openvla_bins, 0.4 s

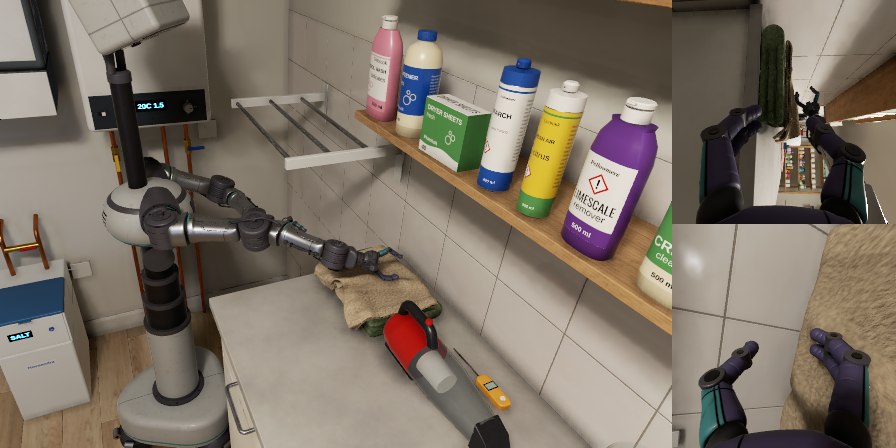R 160 111 1247, 95 20 24, -23 97 10, 42, tips 0 -27 96, 8 27 97, -8 27 97. L -100 37 1459, 90 30 -32, 4 -79 -61, 36, tips 0 24 96, 8 -23 97, -8 -24 97. Camera 843, 6 -86 -51

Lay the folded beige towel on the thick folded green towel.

118 119 116 129 128 129 129 128 128 128 128 128 128 128 128 128 128 128 128 128 128 128 111 128 128 128 128 128 128 128 128 128
